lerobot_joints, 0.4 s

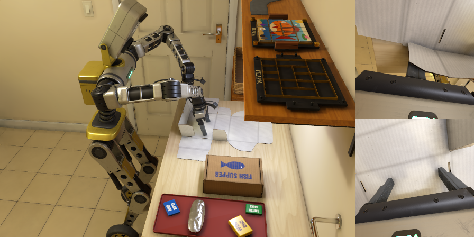R joints 101 3 -124 86 -92 57 -91, 483 5 17, 26 -2 -96, -9 -100 0, 109. L joints 102 59 -123 119 -89 59 -128, 364 213 26, -1 -17 -98, -9 -98 17, 0. Torso joints 414. Base. Camera 541 -1401 1060, -12 81 -57, 99 12 -4
{"right_j1.pos": 101.1, "right_j2.pos": 3.5, "right_j3.pos": -124.2, "right_j4.pos": 85.8, "right_j5.pos": -92.2, "right_j6.pos": 56.8, "right_j7.pos": -90.6, "right_grip.pos": 99, "left_j1.pos": 102.2, "left_j2.pos": 58.7, "left_j3.pos": -122.8, "left_j4.pos": 119.1, "left_j5.pos": -88.7, "left_j6.pos": 59.4, "left_j7.pos": -128.4, "left_grip.pos": 0, "t1.pos": 413.9, "forward.pos": 0.0, "left.pos": 0.0, "turn_left.pos": 0.0}

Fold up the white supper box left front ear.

{"right_j1.pos": 99.3, "right_j2.pos": 3.0, "right_j3.pos": -125.1, "right_j4.pos": 84.5, "right_j5.pos": -92.9, "right_j6.pos": 55.7, "right_j7.pos": -90.7, "right_grip.pos": 100, "left_j1.pos": 95.8, "left_j2.pos": 49.7, "left_j3.pos": -116.3, "left_j4.pos": 102.6, "left_j5.pos": -76.9, "left_j6.pos": 55.7, "left_j7.pos": -139.3, "left_grip.pos": 0, "t1.pos": 416.0, "forward.pos": 0.0, "left.pos": 0.1, "turn_left.pos": 0.0}
